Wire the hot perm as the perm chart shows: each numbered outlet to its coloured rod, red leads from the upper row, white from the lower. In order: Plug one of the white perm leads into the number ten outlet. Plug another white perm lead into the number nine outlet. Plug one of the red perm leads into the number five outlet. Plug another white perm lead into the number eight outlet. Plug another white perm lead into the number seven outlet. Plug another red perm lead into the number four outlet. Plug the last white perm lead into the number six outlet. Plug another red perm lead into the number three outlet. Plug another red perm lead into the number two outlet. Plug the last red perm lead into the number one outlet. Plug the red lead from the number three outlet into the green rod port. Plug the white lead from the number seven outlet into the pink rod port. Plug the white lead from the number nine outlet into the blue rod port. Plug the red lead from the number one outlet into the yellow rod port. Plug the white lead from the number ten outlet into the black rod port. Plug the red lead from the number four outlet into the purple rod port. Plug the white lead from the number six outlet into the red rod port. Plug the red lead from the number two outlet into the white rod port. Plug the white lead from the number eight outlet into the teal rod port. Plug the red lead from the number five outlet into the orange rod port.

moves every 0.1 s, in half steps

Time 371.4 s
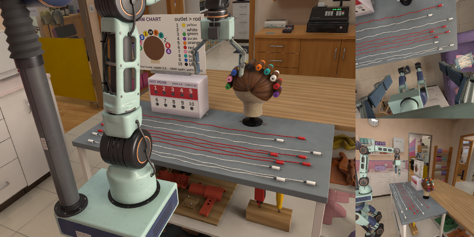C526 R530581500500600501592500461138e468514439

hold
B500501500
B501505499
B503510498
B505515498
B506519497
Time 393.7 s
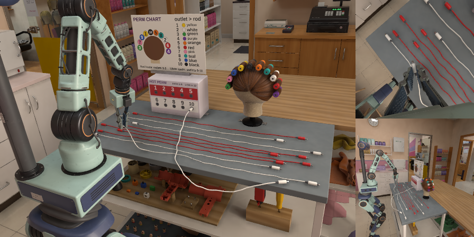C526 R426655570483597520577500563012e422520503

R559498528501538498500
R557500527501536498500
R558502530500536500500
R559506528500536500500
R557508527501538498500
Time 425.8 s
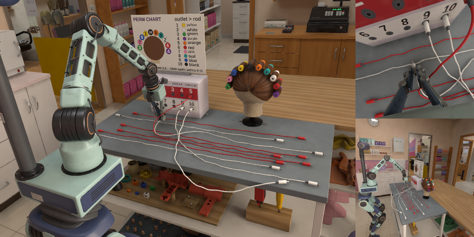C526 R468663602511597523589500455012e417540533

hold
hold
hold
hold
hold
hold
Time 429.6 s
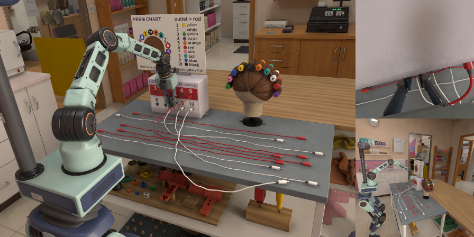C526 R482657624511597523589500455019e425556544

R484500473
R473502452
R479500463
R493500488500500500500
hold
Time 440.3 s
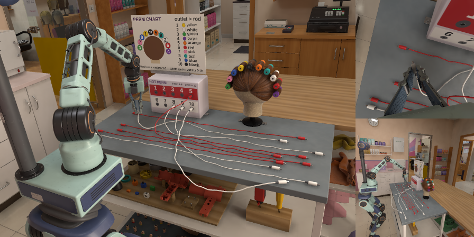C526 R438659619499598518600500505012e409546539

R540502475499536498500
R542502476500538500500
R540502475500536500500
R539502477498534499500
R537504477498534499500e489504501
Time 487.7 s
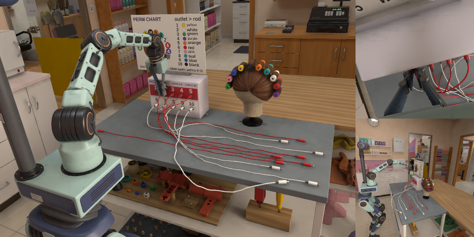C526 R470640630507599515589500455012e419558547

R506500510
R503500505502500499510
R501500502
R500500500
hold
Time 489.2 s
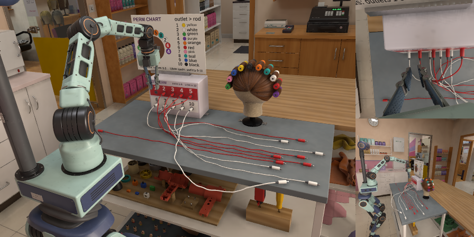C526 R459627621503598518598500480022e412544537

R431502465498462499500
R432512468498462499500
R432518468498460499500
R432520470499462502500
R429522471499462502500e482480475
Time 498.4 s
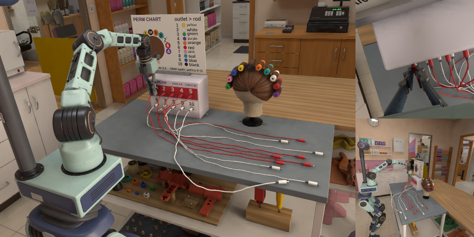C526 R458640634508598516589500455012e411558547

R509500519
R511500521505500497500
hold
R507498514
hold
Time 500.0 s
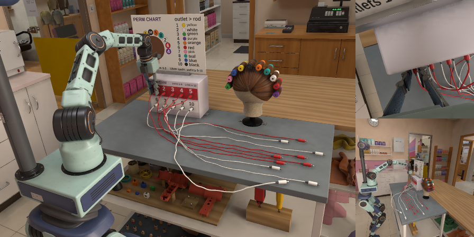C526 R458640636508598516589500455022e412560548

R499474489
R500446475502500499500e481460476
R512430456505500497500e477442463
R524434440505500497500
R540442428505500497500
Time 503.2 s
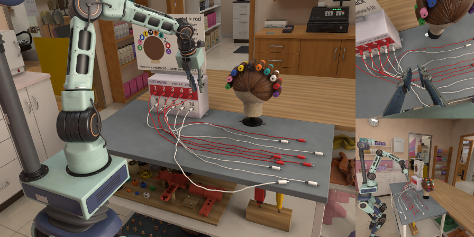C526 R515613562517593533589500455022e428521502

B500477500
B500475499
B500472499
B500469500
B500468500
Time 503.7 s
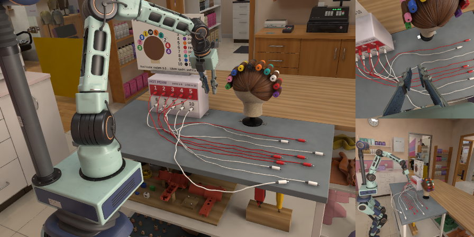C526 R527613556517593533589500455022e441521496

B500466500
B500465500
B500463500
B500462499
B500461499
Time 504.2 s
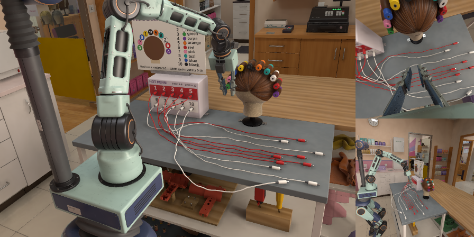C526 R547613546517593533589500455022e458521487

B500461500
B500461500
B499463499
B499463499
B500464500
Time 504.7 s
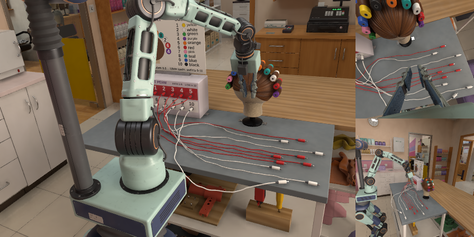C526 R565613536517593533589500455022e477521478

B500466500
B500468500
B500470500
B500472500
R500500500 B500475499
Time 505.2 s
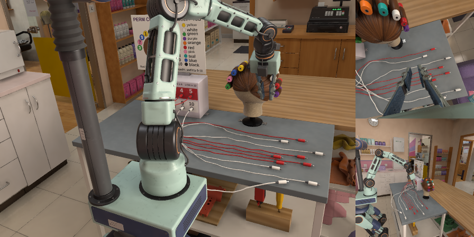C526 R579613530517593533589500455022e493521470

B500479499
B500482500
B500485500
B500487500
B500491500
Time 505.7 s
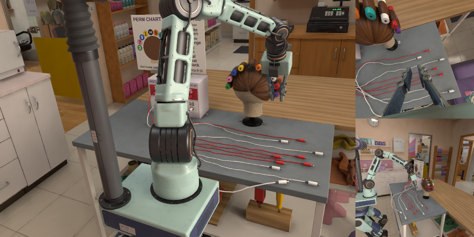C526 R588613525517593533589500455022e501521465

B500495500
hold
hold
R510522486500504500500
R520542472499510502500
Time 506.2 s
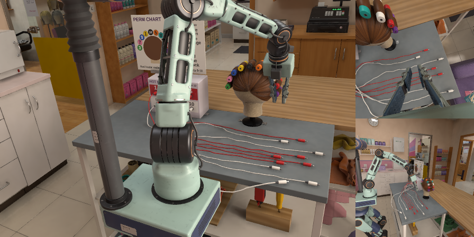C526 R590615523517593533589500454022e503521465

R522546471499522504500
R519538476499532504500
R516534477499536504500
R517532475497536505500
R517530475497536505500
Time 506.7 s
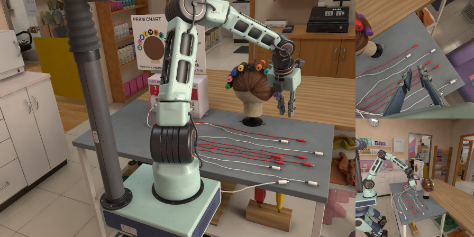C526 R596626516522594525570503429022e505524471

R516530477499538504500
R516532477499538504500
R517532475497536505500e500526539
R517530475497536505500e501528542
R516528477497536503500
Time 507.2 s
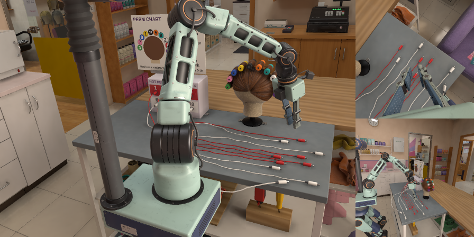C526 R600635509524596515541504409022e505530480

R517530475499538504500
R517532475498538506500
R517530475497536505500
R517532475497536503500
R516532477499536504500
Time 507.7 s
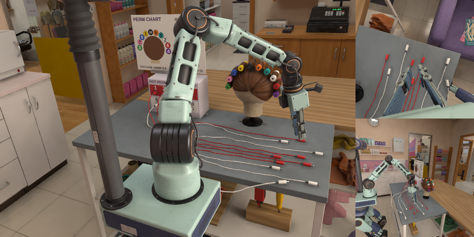C526 R604642503524597506509503401022e509539490

R514532477499536504500
R514534479498538506500
R513534481498536506500
R513536481497536503500e519544532
R508536484497536503500e517546531
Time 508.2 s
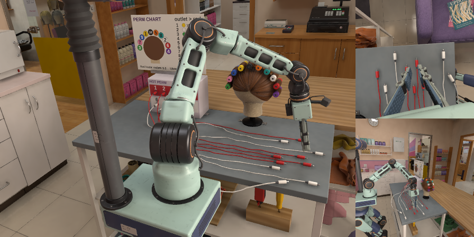C526 R608653497519598496471501404022e514549497

R505536489499530504500e517540523
R506532491499524504500e517532515
R504530493499516502500e514524510
R501528496
R500516500
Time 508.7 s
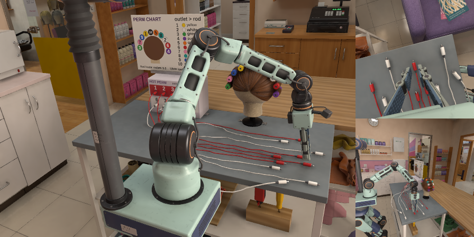C526 R609661496516598493456500410022e518557502

R500506500
hold
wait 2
R500502500500502500500
R500506500500504500500
R499508502500504500500
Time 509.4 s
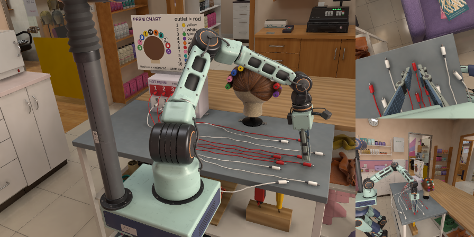C526 R609662496516598492455500411022e518558502

R499510502500504500500
R499510502500504500500
R500510500
R500508500
R500510500
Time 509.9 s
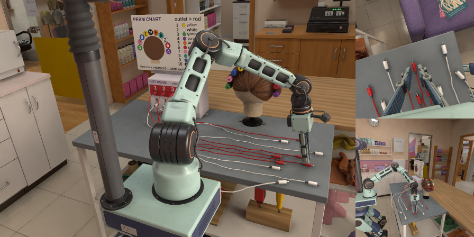C526 R609664496515598492453500412022e519559503

R500510500
R500510500
R500510500
R500510500
R500510500
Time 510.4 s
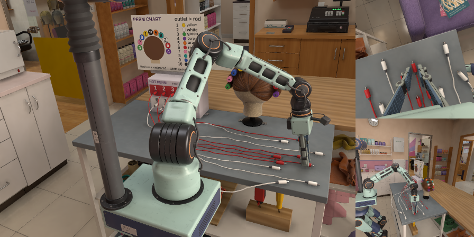C526 R609667496515598492453500412022e520561503

R500508500
R500508500
R500510500
R500510500
R500500500
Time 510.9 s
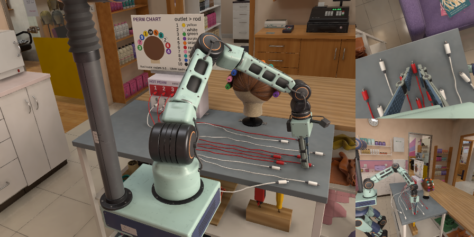C526 R610669496516598492453500412022e520561503

hold
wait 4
R500502500
R500504500500500500478
hold
hold
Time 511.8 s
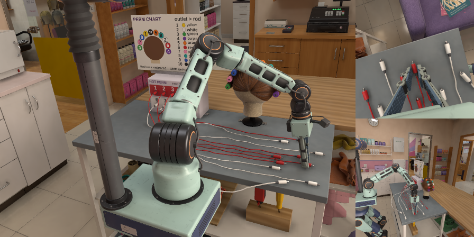C526 R610669496516598492453500412018e520561503

hold
hold
hold
hold
hold
R494474507498494501500
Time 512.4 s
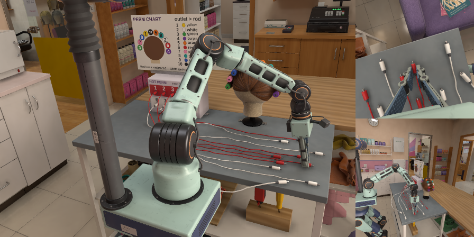C526 R609669496515598492454500411012e520561503

R486448515498488501500
R471434530500476500500
R460438541500468500500
R449444551500464500500
R446454554499462502500e446464486
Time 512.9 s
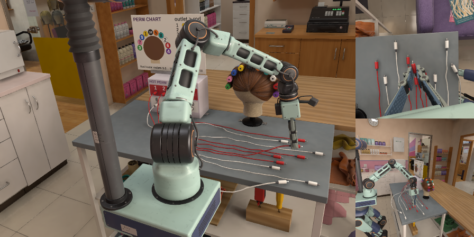C526 R599653506517598496479500402012e509550499

R443460557499462502500e448470486
R441464561500462500500e450470485
R441468561500464500500
R441472561499464502500
R440476563499462502500
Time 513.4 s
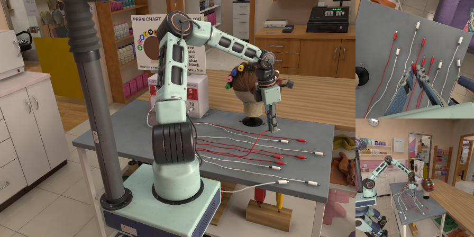C526 R583644523517598502515499401012e495542495

R438476564502462501500
R436476562502464501500
R436476564499462502500e470488488
R438478564499462502500e473494491
R438480564500462500500e478492490
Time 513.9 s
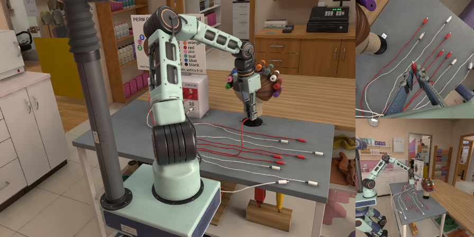C526 R565637540515598508549499413012e487537490

R438482562500464500500e482492491
R436482564501464502500e483494493
R436482562501464502500
R436480562502462501500
R438480562500464500500
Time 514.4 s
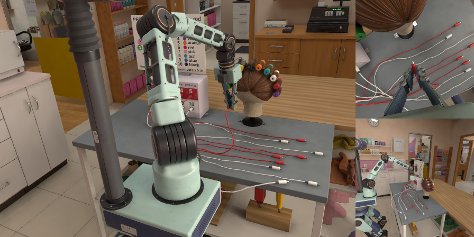C526 R548632557512598513576500435012e482536489

R438482562499464502500
R446484554499468502500
R458484543502474501500
R469482531502484501500
R480482520502492501500
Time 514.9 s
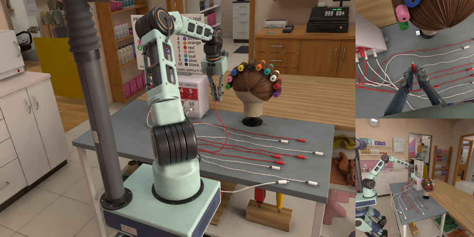C526 R536627570508598515589499455012e481537490

R492490508
hold
hold
hold
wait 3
R519494524e510522523
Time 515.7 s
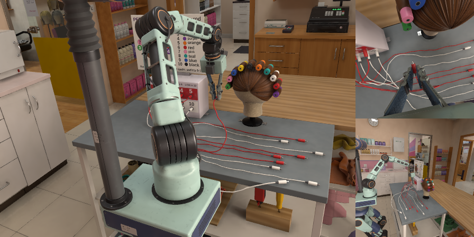C526 R535626570508598516589500455012e481537489

R538486545
R545490557
R540492558
R530496551502502501500
R521500539
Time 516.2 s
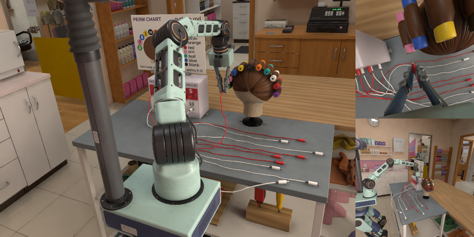C526 R545623585508599515589500455012e491549501

R514500526502500501500
R511500520
R510500515
R507500514
R507498514502500499500
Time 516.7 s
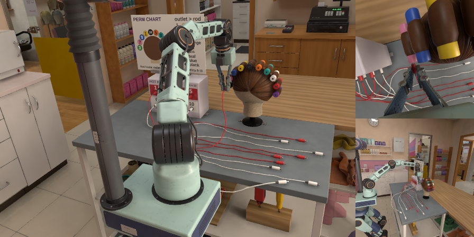C526 R548623589508599515589500455012e496554505

R508500517504500499500
R509500519
R511500520505500497500
R511500520
R507500512
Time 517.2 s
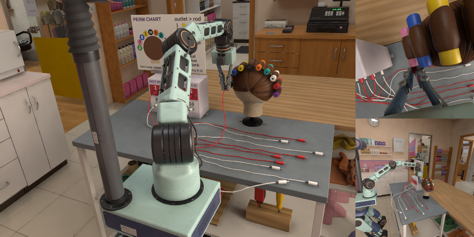C526 R549623591508598515589500455012e498556506

hold
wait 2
R504500507502500499500
R501500504500500500510
R501500502
hold
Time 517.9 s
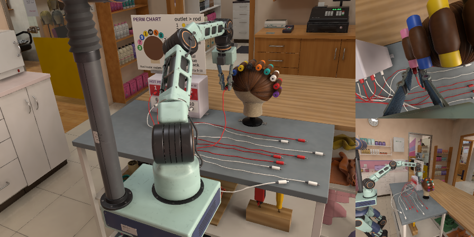C526 R549623592508599515589500455020e499557506

R498500499
hold
hold
hold
R496474491500502500500
R495448478500508500500
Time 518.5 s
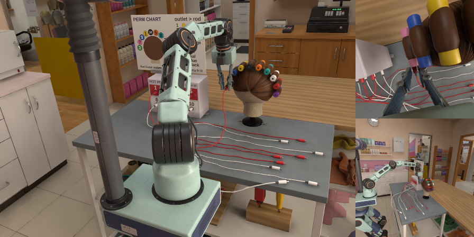C526 R549623591508599515589500455022e498555505

R501442459500518500500
R510458445498530499500e470460473
R523482438498536499500e469466475
R532506434498538499500e475472477
R542522435498536499500e484480483
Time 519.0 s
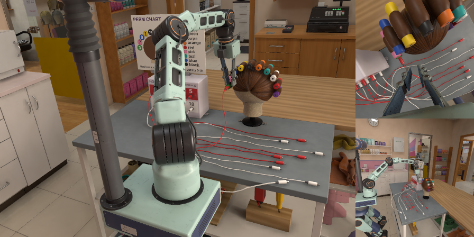C526 R553614576512598513574500432022e491545498

R543528439498536499500e490488489
R544534441498536499500e495496495
R546536444500536500500e498500499
R547538446500538500500
R547542446498538499500
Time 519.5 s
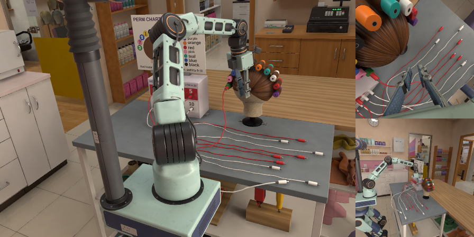C526 R564622562515599509549501413022e490543496

R548544451498536499500
R550542453499536498500
R550546453499538498500
R549546455500536500500
R551548457500536500500
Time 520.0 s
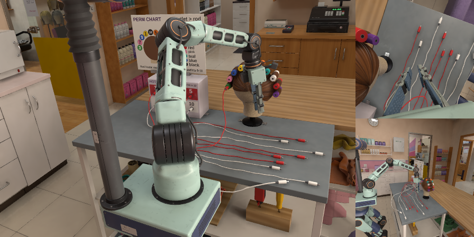C526 R578635547517599502512500401022e495547500

R550550459500536500500
R551552464498536499500e528542526
R552552468498536499500
R552556474501538498500
R552558483501536498500
